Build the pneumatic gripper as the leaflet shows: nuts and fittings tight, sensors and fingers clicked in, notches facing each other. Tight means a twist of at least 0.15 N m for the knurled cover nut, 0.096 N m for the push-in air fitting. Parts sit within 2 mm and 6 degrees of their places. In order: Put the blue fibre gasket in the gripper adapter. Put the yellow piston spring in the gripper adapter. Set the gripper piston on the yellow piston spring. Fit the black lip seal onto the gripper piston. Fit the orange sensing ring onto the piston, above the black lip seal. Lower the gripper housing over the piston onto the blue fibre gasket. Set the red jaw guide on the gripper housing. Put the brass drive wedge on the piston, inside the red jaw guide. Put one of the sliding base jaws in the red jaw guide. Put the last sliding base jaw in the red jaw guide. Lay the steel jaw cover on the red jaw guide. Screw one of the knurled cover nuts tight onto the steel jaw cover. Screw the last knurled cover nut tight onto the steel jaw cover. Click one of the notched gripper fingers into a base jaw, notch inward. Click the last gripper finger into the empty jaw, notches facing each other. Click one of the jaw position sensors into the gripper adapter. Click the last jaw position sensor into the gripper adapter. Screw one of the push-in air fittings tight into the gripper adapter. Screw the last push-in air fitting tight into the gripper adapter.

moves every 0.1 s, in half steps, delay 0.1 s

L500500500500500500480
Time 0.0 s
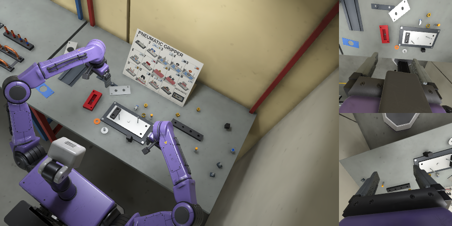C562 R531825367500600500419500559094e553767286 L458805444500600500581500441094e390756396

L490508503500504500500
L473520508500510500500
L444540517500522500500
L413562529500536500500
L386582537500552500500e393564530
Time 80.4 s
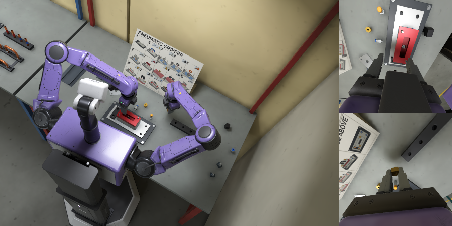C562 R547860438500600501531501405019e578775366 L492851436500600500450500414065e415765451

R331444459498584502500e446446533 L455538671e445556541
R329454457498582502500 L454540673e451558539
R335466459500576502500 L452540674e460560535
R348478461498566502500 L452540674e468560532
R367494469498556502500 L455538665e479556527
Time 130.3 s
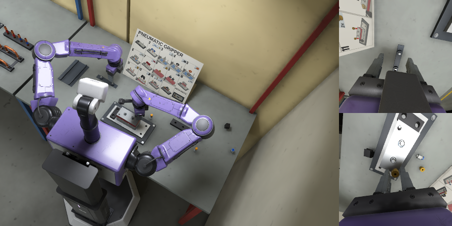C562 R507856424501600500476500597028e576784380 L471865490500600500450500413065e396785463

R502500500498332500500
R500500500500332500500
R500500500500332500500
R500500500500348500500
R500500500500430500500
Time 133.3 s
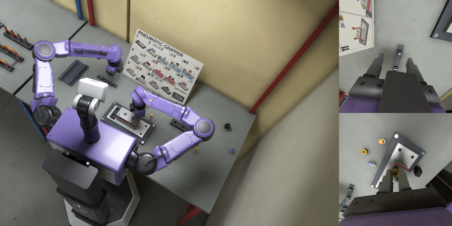C562 R507856424500600500506500400018e579794381 L471865490500600500450500413065e396785463

R500500500500618500500
R500500500500572500500
hold
hold
hold
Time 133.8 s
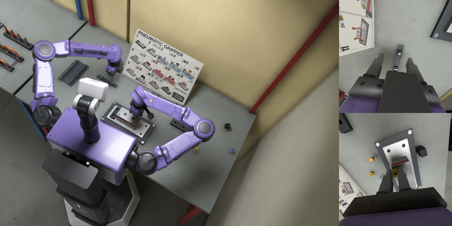C562 R507856424500600500438500422018e580797382 L471865490500600500450500413065e396785463

hold
hold
R500500500500452500510
R500500500500402500500
R500500500500360500500
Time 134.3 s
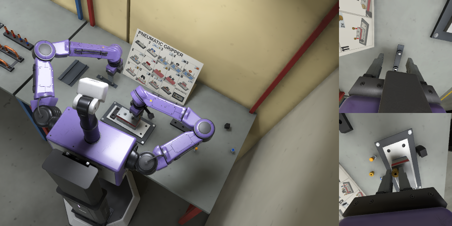C562 R507856424500600500444500417029e580797382 L471865490500600500450500413065e396785463

R500498500500342500500
R500498500500336500500
R500500500500334500500
R500500500500334500500e496484499
R500500500500332500500
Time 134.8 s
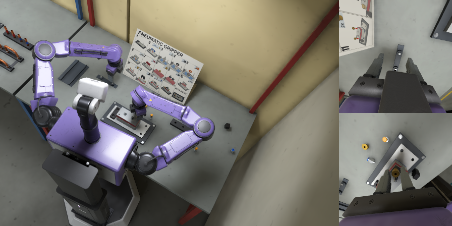C562 R507856424500600499542499409028e579792381 L471865490500600500450500413065e396785463

R500500500500332500500
R500500500500332500500
R500500500500332500500
R500498500500332502500
R500498500500334500500
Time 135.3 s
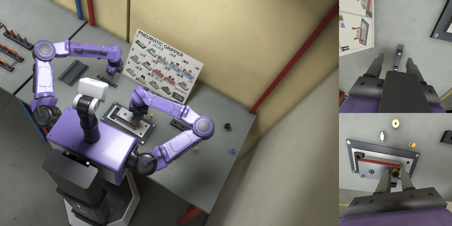C562 R507856424501600500600499496028e578789381 L471865490500600500450500413065e396785463

R500500500500334500500
R500500500500334500500
R500500500498332500500
R500500500500332500500
R500500500500332500500
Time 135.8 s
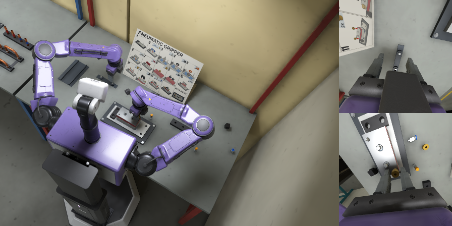C562 R507856424500600500549500587028e577785380 L471865490500600500450500413065e396785463

R500500498500332500500e498494498
R500498500500332500500
R500498500498334500500
R500500500498334500500
R500500500498334500500
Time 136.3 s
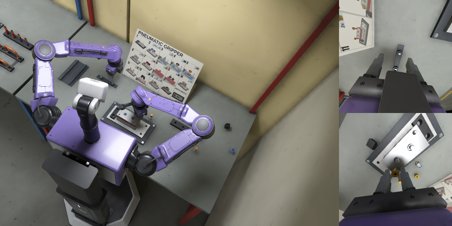C562 R507856424500600500445500584028e576783379 L471865490500600500450500413065e396785463

R500500500500332500500
R500500500500332500500
R500500500500348500500
R500500500500430500500
R500500500500526500471
